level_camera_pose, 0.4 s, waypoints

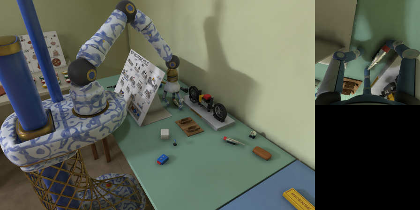R 65 654 1024, 0 100 0, 96 0 29, 76, tips 0 -19 146, 51 28 147, -54 29 147. Base. Camera 674, -2 54 84, 100 3 0
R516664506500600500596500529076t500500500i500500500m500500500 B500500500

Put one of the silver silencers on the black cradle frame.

R516662506500600500596500529061i492500500m504500500
